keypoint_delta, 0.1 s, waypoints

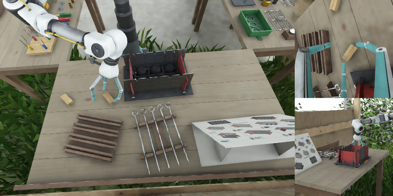R -239 645 339, -35 89 -31, 67 47 58, 95, tips 0 -54 199, 47 27 200, -47 27 200. Base. Camera 697, -4 89 45, 100 4 0

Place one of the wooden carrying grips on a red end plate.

R500527500497497498503502503t500500500i501500500m500500500 B500500500
